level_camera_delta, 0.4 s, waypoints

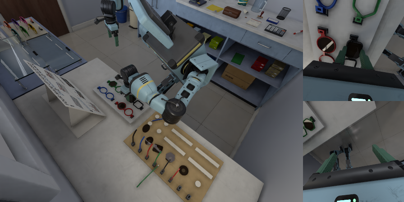R -227 589 961, 0 100 0, -52 0 86, 110. L -85 755 594, 0 100 0, 67 0 74, 40. Base. Camera 793, 5 80 60, 100 -6 0

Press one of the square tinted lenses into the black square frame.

R499500500 L500499500500501499515 B500500500
